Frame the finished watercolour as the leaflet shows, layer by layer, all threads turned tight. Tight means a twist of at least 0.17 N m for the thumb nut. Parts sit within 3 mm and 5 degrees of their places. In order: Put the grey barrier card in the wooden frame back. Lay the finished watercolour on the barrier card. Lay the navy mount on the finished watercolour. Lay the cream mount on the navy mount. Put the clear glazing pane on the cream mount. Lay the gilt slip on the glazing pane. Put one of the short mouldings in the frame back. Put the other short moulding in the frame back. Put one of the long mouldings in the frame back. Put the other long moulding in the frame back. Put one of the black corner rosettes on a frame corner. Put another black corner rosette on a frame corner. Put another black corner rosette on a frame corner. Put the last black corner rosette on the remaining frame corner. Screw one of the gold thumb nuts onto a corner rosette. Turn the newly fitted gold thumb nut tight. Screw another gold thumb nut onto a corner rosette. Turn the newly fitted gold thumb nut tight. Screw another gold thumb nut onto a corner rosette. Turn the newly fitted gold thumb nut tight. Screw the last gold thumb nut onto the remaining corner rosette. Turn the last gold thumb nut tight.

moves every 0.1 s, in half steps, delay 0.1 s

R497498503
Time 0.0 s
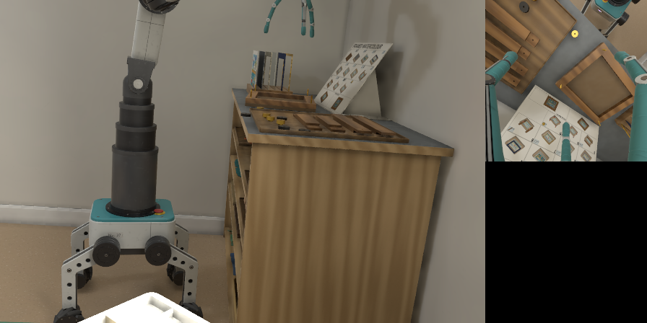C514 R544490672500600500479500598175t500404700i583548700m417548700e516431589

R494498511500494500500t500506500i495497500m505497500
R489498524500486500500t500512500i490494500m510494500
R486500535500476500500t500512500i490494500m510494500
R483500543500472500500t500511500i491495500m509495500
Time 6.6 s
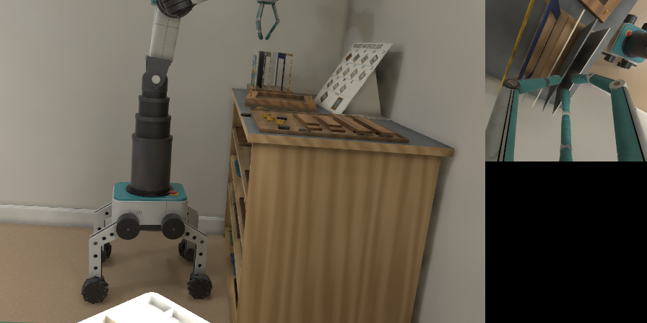C514 R525494810500600500400500496020t500484700i514508700m486508700e520425721

hold
hold
hold
R497514500
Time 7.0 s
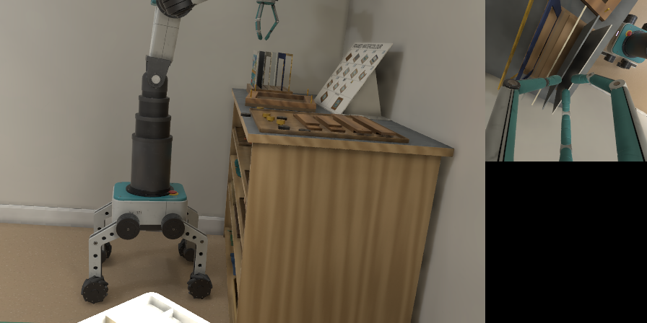C514 R524494811500600500400500495020t500484700i514508700m486508700e519426722

R497532497
R497558494
R499572493
R499570496
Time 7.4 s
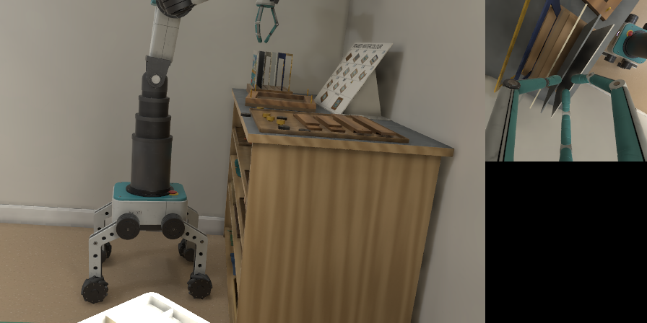C514 R524498811500600500400500495020t500484700i514508700m486508700e521427721

R497556497
R497534500
R497520500
hold
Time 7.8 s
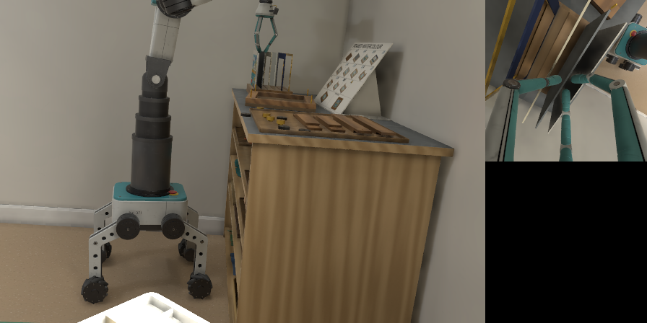C514 R525509810500600500400500495020t500484700i514508700m486508700e523432721

hold
R496500501
hold
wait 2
Rt500504500i497499500m503498500
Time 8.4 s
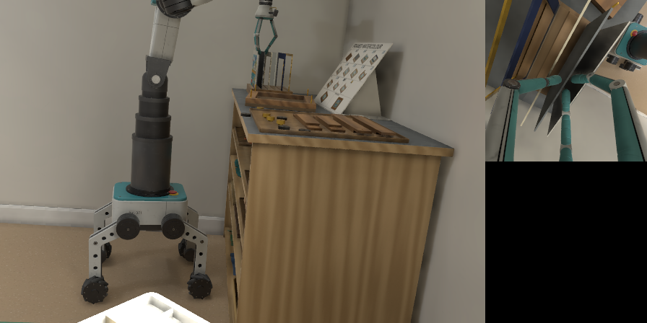C514 R524510810500600500400500495020t500484700i514508700m486508700e523432721

Rt500506500i495498500m505497500
R499498501t500506500i495497500m505497500
Rt500506500i495497500m505497500
Rt500506500i496497500m505497500
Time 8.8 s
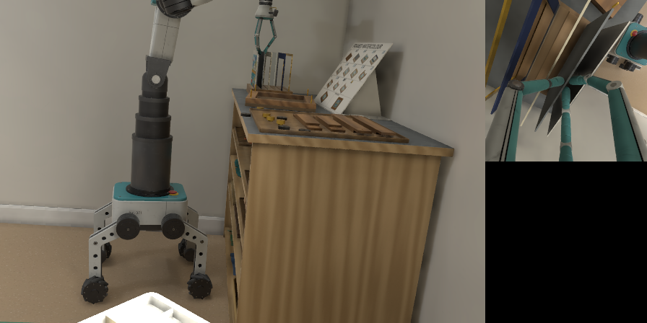C514 R524510810500600500400500495009t500490700i510506700m490505700e523432721

Rt500501500i495497500m505497500
Ri495497499m501500499
Rt500500499i494496499
Rt500510497i495496498m507495497
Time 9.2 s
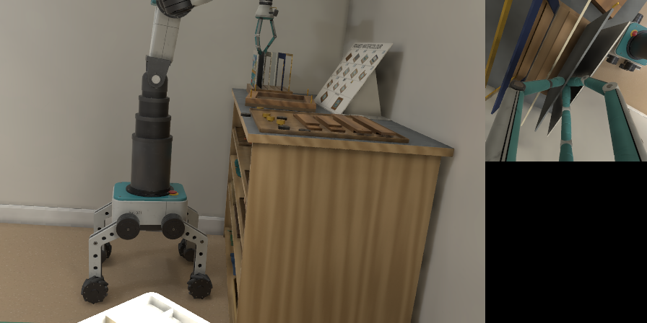C514 R525510810500600500400500495004t500490700i506504700m493504700e523432721

Rt500514495i488492494m515491494
Rt500518494i484490491m519488492
R497492500t500516494i483489491
R497482500
R496468501i485489492
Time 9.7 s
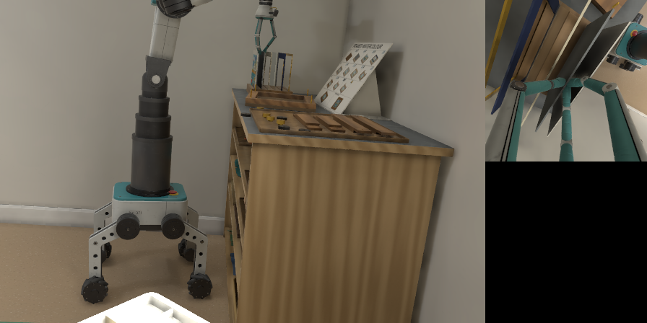C514 R525510810500600500400500495000t500493700i504504699m496504699e523433721

R497458503
R497450503
R497448500
R497456497
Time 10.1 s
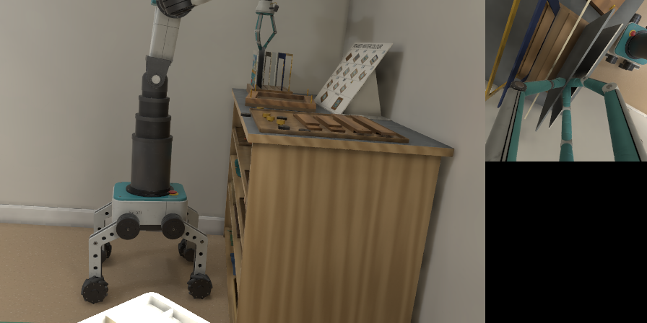C514 R525504810500600500400500495000t500493700i504504699m496504699e522430720

R499468490
R499480479
R500488462
R500492429500502500500
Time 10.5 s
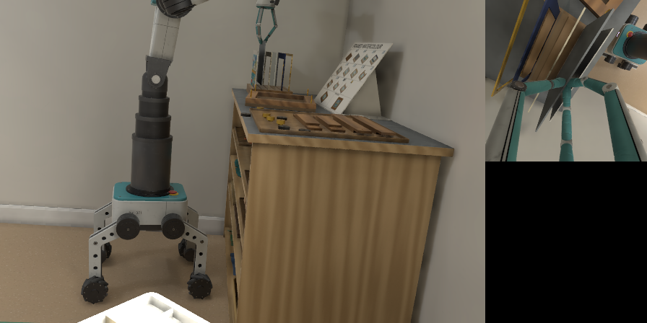C514 R525498809500600500400500495000t500493700i504504699m496504699e522427719

R502494400
R504496376
R505496367
R503498366e514494372
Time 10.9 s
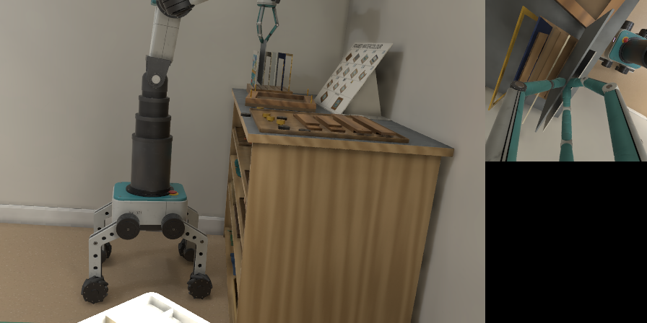C514 R525498794500600501400500496000t500493700i504504699m496504699e525425704

R503498369e506494371
R502498370
R502498370
R505500370497496500500
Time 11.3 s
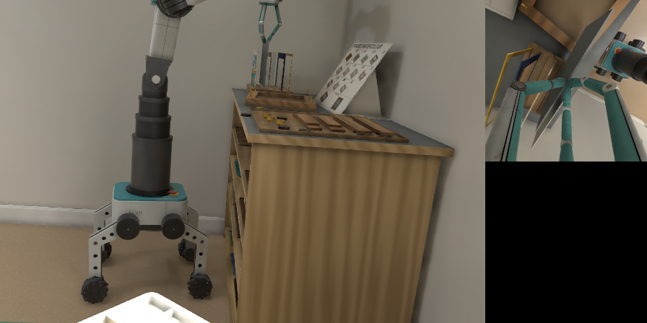C514 R526498771501600501400501496000t500493700i504504699m496504699e527424682

R507502370497492500500
R512506372499488501500
R513510376499484501500
R515514387499480501500
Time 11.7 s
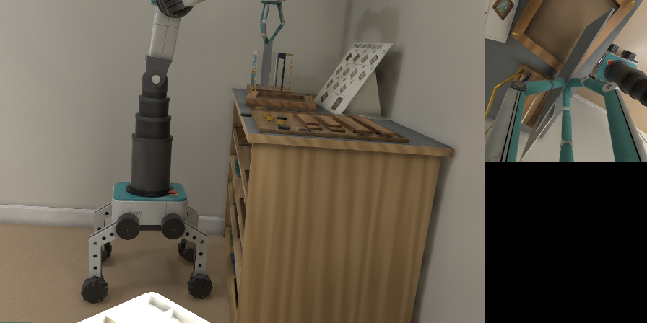C514 R528498749501600501400501492000t500493700i504504699m496504699e525427660

R515514404497478500500e474532404
R514512424497480500500e476526424
R511510441497482500500
R507506461497488500500
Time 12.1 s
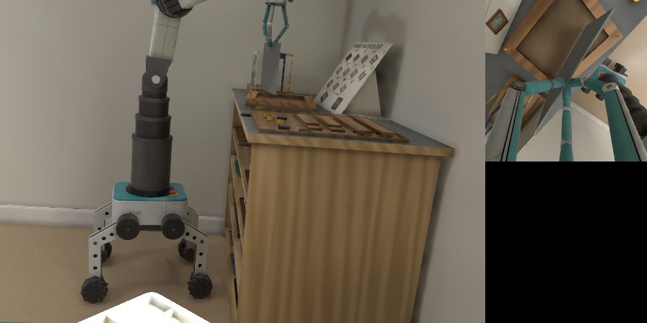C514 R531501731500600501402500481000t500493700i504504699m496504699e520433643

R504504475497492500500
R500502489
R499500496
R497498500
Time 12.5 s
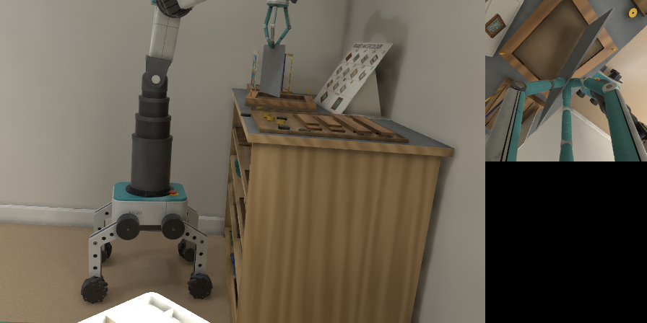C514 R532502725500600500403500475000t500493700i504504699m496504699e519435638

hold
hold
hold
hold
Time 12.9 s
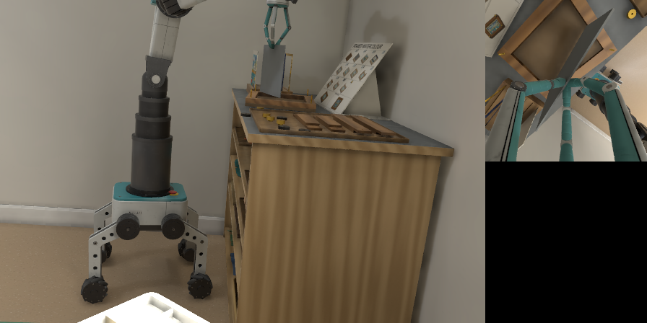C514 R532502725500600500403500475000t500493700i504504699m496504699e519435638

hold
R498496504
hold
hold
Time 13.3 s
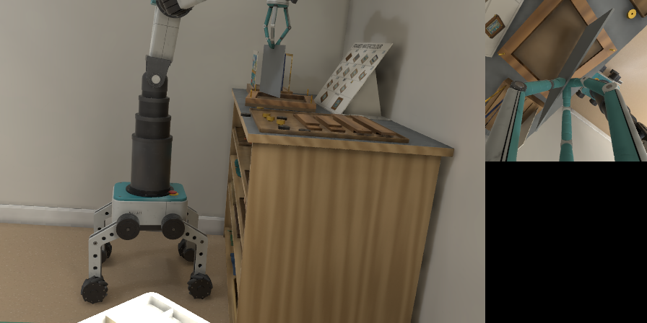C514 R532502725500600500403500475000t500493700i504504699m496504699e519435638

hold
R496498501
hold
R496500501
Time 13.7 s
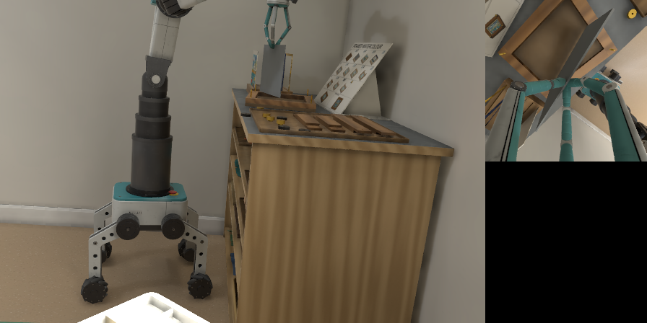C514 R532502725500600500403500475000t500493700i504504699m496504699e519435638

R499508501
R499516501503500500500
R497522500
R497522500
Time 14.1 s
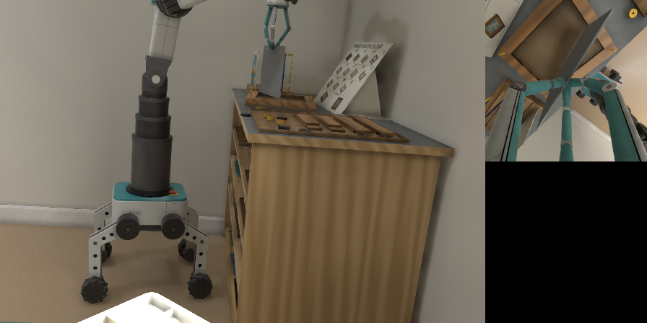C514 R532504725500600500403500475000t500493700i504504699m496504699e519435638

R494516500500502500500
R493510501500506500500
R483504502500512500500
R473502503500520500500
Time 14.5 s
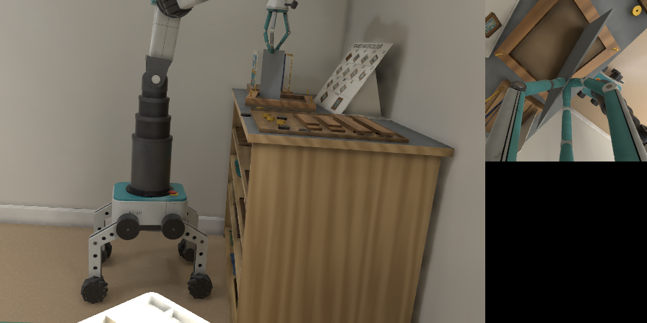C514 R532507725500600501403500476000t500493700i504504699m496504699e519437637

R459498506500530500500
R450498505500538500500
R447496505500542500500e490486495
R452498504500538500500e489484494
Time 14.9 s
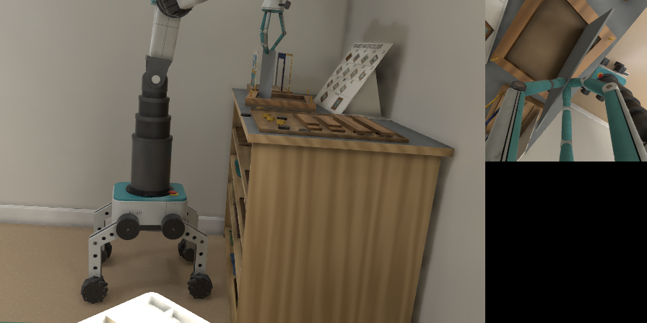C514 R526508726500600501400500491000t500493700i504504699m496504699e519436637

R466498504500526500500
hold
hold
R497500503
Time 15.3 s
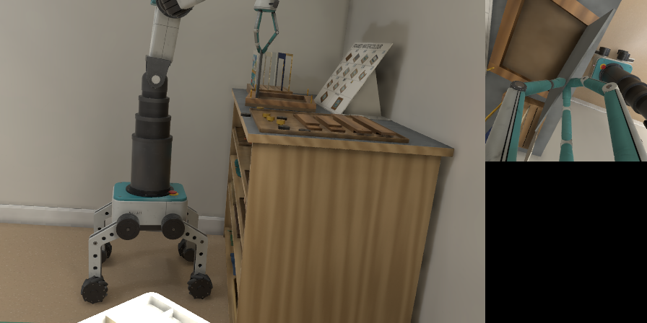C514 R520508726500600501400500508000t500493700i504504699m496504699e517433637

hold
hold
hold
R504500502500500503500
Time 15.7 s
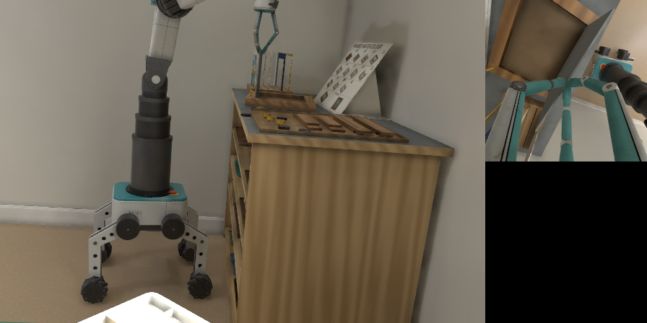C514 R520508726500600501400500509000t500493700i504504699m496504699e517434637

R528502498501500516500
R557504496502502531500
R582510494503500541500
R592518493504500545500
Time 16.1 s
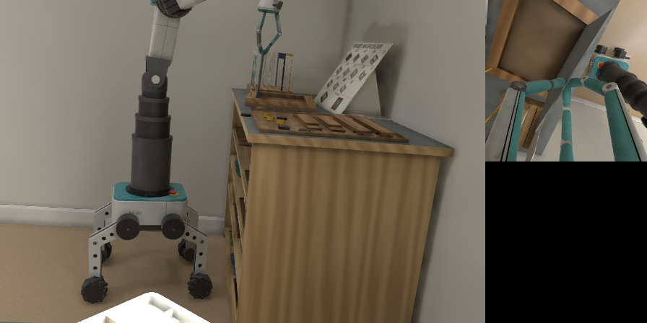C514 R524508726493600501401493509000t500493700i504504699m496504699e519436637

R592526493504500543500
R589532493503500541500
R585540495503500535500
R581546496502500531500
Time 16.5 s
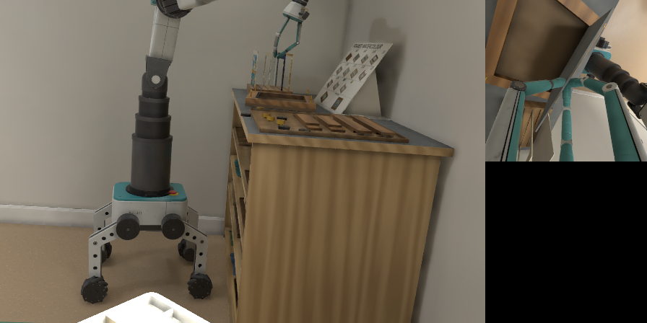C514 R538511725467594504406467508000t500493700i504504699m496504699e524445641

R575552496502500523500e529544546
R568556497501500516500e527540546
R555556498500500508500e520530539
R541552497
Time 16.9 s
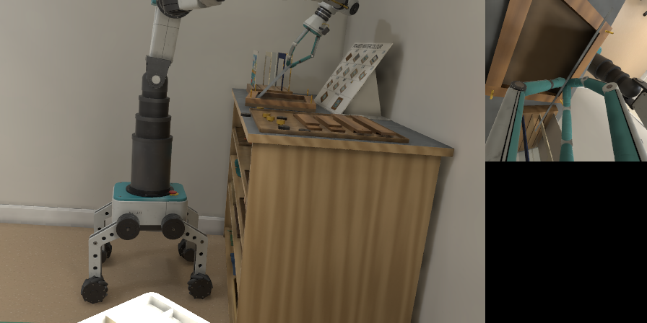C514 R550519724452588505413452508000t500493700i504504699m496504699e530453649

R525540501500498500500
R513526502
R503514503
R497506503499500499500
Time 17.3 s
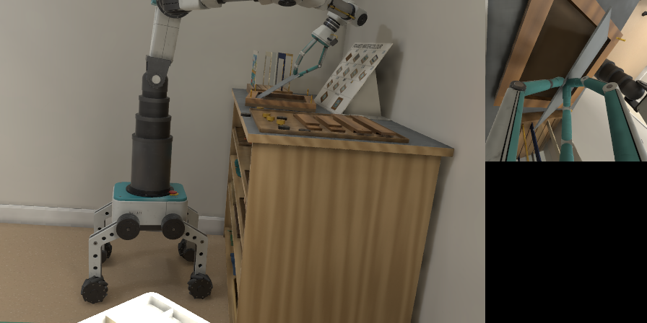C514 R557527723450586506414449508001t500491701i504504699m496504699e532457654

hold
hold
Rt500497500i503502499m497502499
Rt500495500
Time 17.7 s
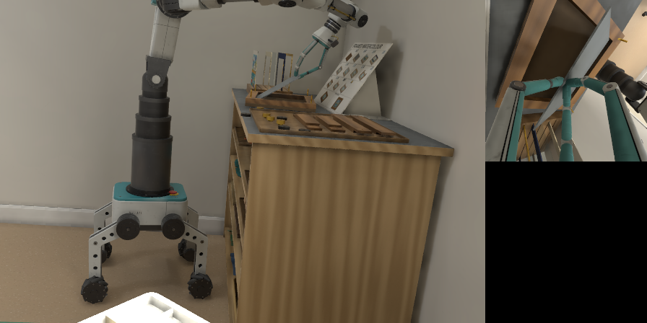C514 R557527723450586505414450508001t500491701i504504699m496504699e532457654

Ri509505503m491505503
Ri508505503m491505503
Rt500501500i509505503m491505503
Rt500504499i509505502m491505502
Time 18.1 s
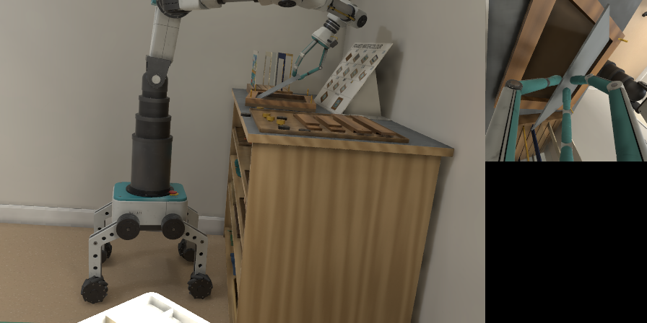C514 R557528723450586505414450508018t500485701i513509701m487509701e532457654

Rt500507499i509505502m491505502
Ri509505502m491505502
Rt500504500i509505502m491505502
Rt500501500i509505501m491505501
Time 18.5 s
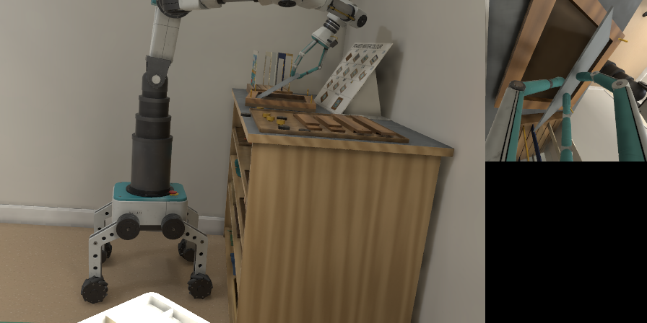C514 R557528723450587505414450508030t500491700i524515703m476515703e532457654

Rt500497501i509505501m491505501
Rt500494501i509505501m491505501
Rt500493501i509505501m491505501
Rt500495500i509506500m491506500
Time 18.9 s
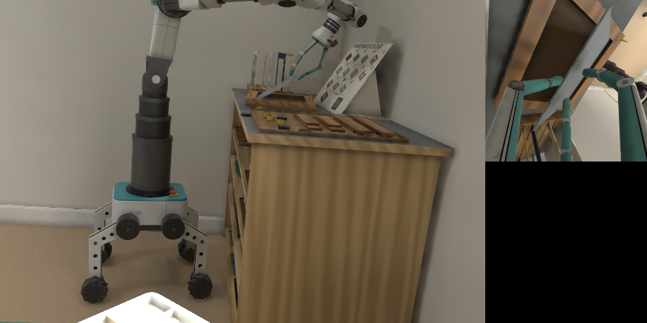C514 R557528723450587505414450508050t500487701i535521705m465521705e532457654

Rt500499499i508505500m492505500
Rt500504499i508505500m492505500
Rt500508498i507504499m492504499
R499502501499500496500t500506499i506504499m494504499
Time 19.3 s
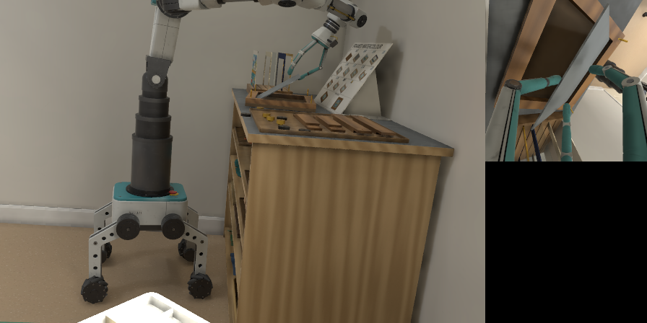C514 R557528723450587505414450508068t500487700i546528705m454528705e532457654

R503512500499500490500t500506500i506503499m494503499
R507530499499500484500t500503501i507504499m494504499
R516550499499500484500t500501501i506503498m494503498
R520564498499500487500t500497501i506503498m494503498
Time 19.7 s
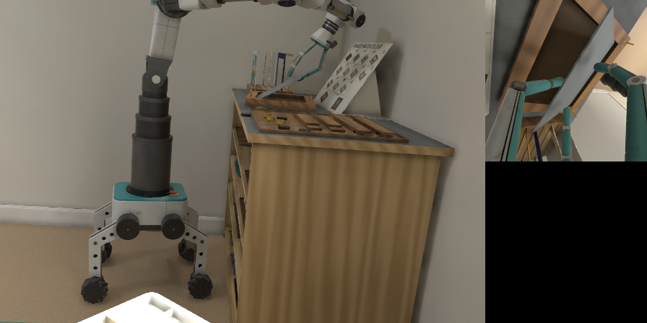C514 R558531723455589505411455508075t500492701i553532704m447532704e532457653

R526570498497500491500t500494500i506503498m494503498
R524564499t500496499i507504498m493504498
R518552499t500497499i507504498m493504498
R514534501t500501498i507504498m493504498
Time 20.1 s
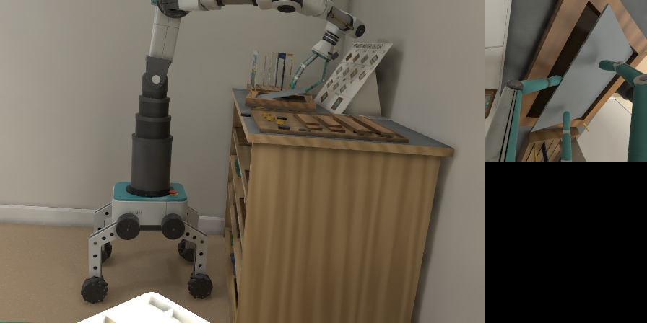C514 R563543722459591504409459508090t500486701i561536701m439536701e532461654

R511518500t500503499
R514506501t500506499
R516500499t500503501
R514496501t500503501
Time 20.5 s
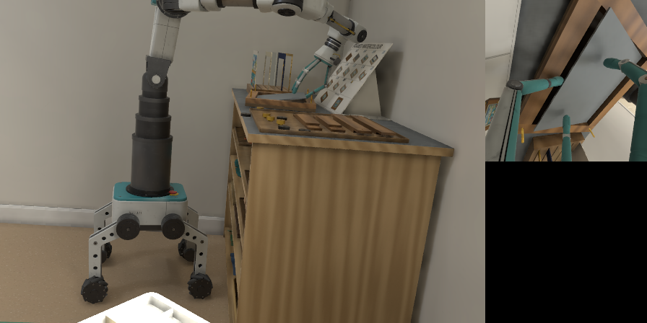C514 R565546722459591504409459508096t500490700i566539699m434539699e533464656

R510494502
R504492502t500500501
R501488501t500499500i501500500m499500500
R500482500t500500499
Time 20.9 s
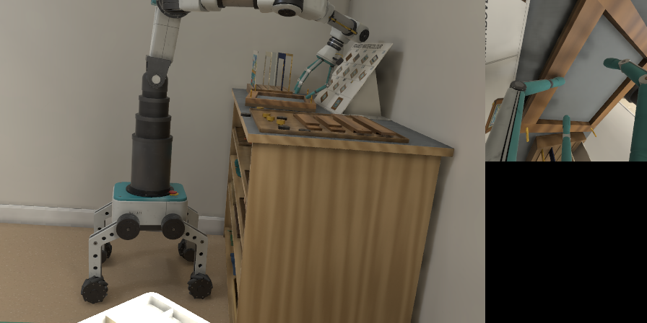C514 R568546722459591504409459508096t500490701i566539699m434539699e534464657

R499480501m498500500
R499482501i501500500
hold
hold
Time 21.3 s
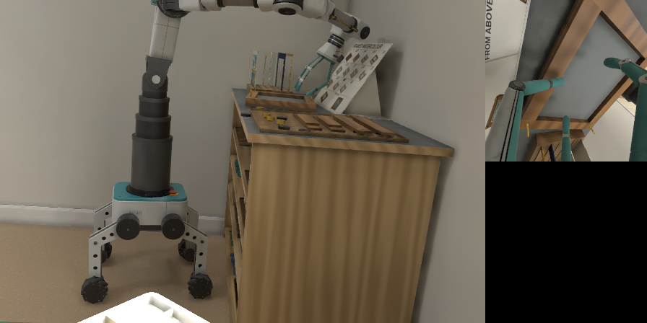C514 R568543722459591504409459508097t500491700i567539699m432539700e534463657

hold
hold
R483486511500500497500t500493500i495497500m505497500
R465472521502498496500i490494500m510494500
R441450539500498492500i489494500m510494500
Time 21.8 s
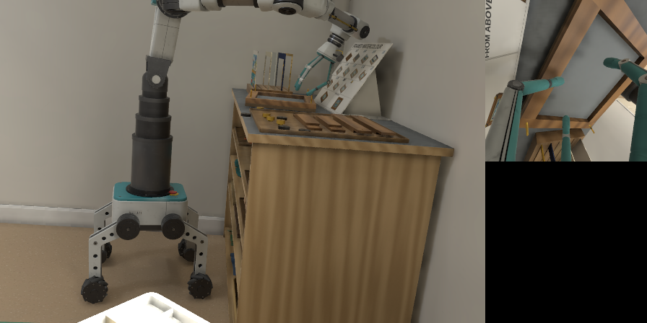C514 R567542723460592504409460508096t500487700i565537699m435538700e534462657

R420432552500496489500i489494500m510494500
R409422563500496489500i489494500m510494500e489446488
R403418566500496489500i489494500m511494500e490446495
R403418566500496489500i489494500m511494500
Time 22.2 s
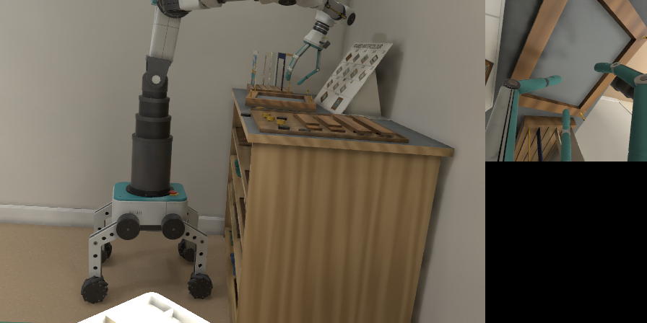C514 R555532731466594503406466506076t500484700i550529699m448530699e532456654

R403418566500496489500i490494500m511494500
R403418566500496489500i490494500m510494500
R403420569500496489500i490494500m510494500
R408422577501496486500i490494500m510494500
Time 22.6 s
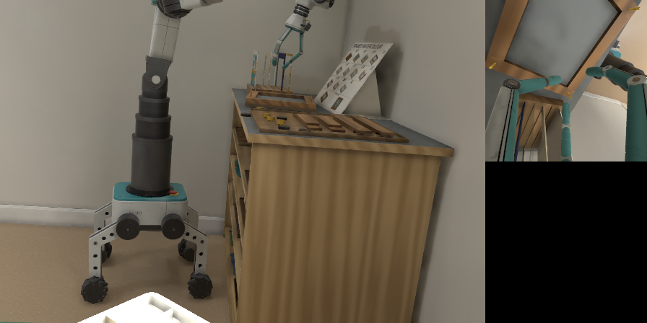C514 R539519742473596503404473504056t500484700i537522699m462522699e530446655

R412428585501496486500i490494500m510494500
R420436596501496486500i490494500m510494500e499444578
R428446608499496487500i490494500m510494500e497442596
R439456620499494487500i490494500m511494500
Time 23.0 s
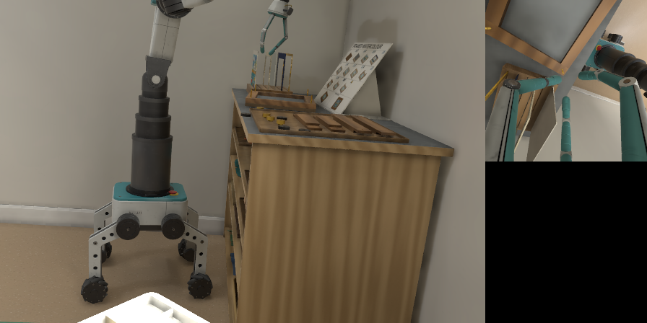C514 R526507756481598502402481502037t500484700i525515699m474515700e530436665

R450468628499494487500i491494500m510494500
R464480632501496486500t500504499i496498499m504498499
R474488636501496486500t500499500i499499500m501499500
R482496637501496486500t500499500i499499500m502499500
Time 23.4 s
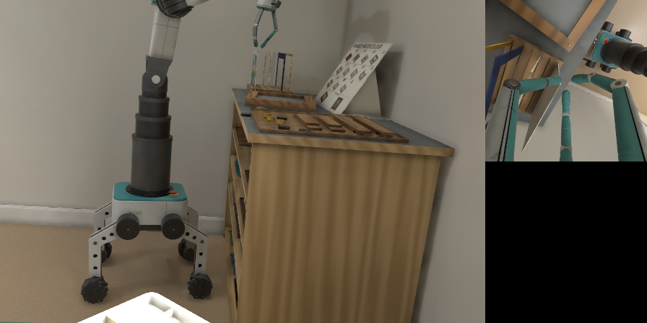C514 R519502778489599500401489499021t500486699i516509699m484509699e529428686

R485500637501496486500
R488502628501496486500i498499500m502499500
R489502617502496487500
R490502589
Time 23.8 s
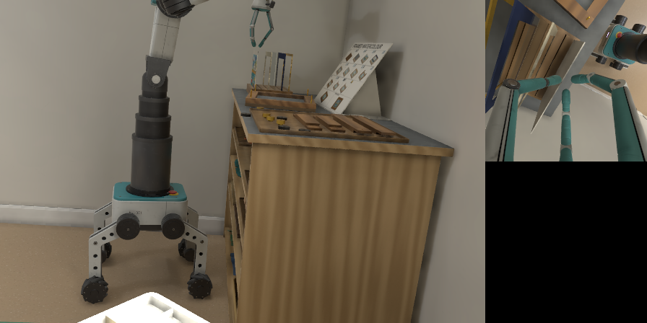C514 R517502800496600499400496497020t500484700i515508699m486508699e525427709

R494500561502498493500
hold
R498498513
R497498503
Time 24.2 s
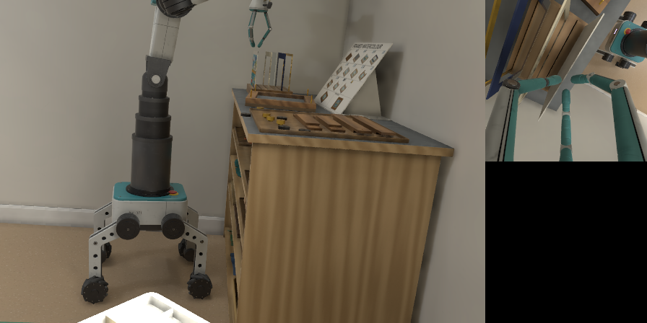C514 R517503810500600500400500495020t500484700i514508699m486508699e521427721

hold
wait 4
R499500499
hold
hold
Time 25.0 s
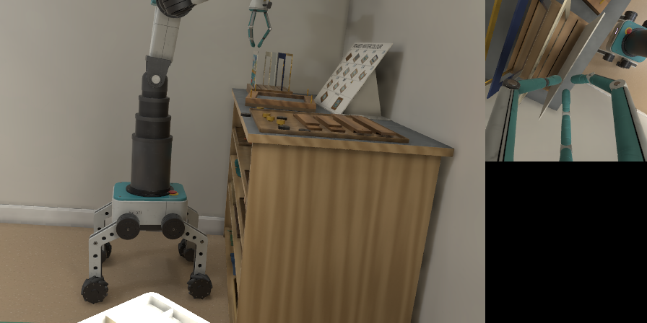C514 R517503810500600500400500495020t500484700i514508699m486508699e521427721

hold
hold
R497510503
R497522503
R497534503
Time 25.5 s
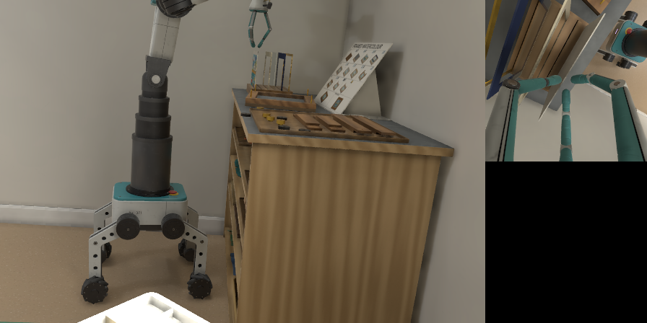C514 R517504810500600500400500495020t500484700i514508699m486508699e521427720

R499534501
R497528500
R497518500
hold
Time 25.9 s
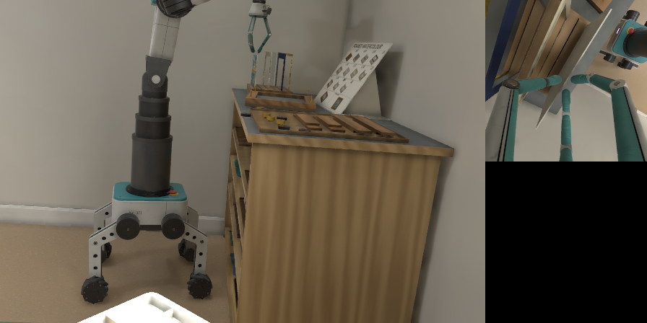C514 R517509810500600500400500495020t500484700i514508699m486508699e522430721

hold
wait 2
Rt500505500i496498500m504498500
hold
Rt500505500m504498500
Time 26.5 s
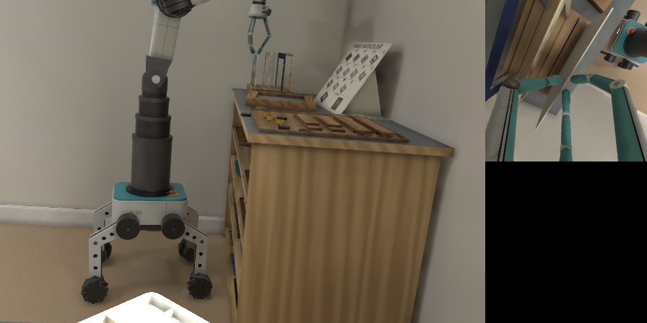C514 R517510810500600500400500495018t500485700i514508699m486508699e522430721

Rt500505500i496498500m504498500
Rt500505500m504498500
Rt500505500i496498500m504498500
Rt500501500i496497500m504497500
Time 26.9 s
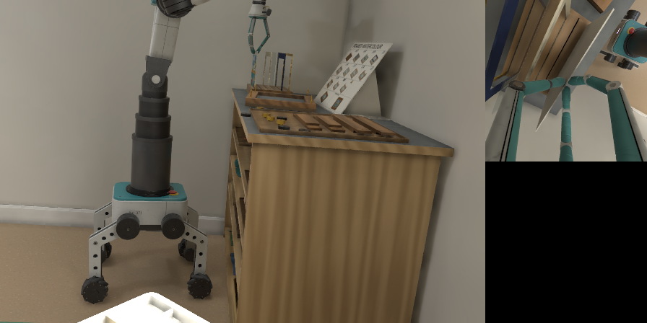C514 R517510810500600500400500495006t500492700i509505699m492505699e522430721

Ri496497500m500499500
Ri496497500
Rt500505499i498498499m503498499
Rt500510497i492494496m510494496
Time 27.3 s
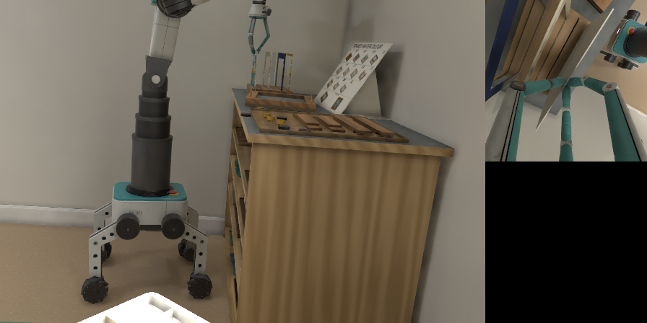C514 R517510810500600500400500495002t500492700i505504700m494504700e522430721

Rt500515494i486491492m516490492
R496496501t500515493i483489491m517489491
R496488501m516489493
R496476501
R499462501t500514495i485489493m515489493
R499448501
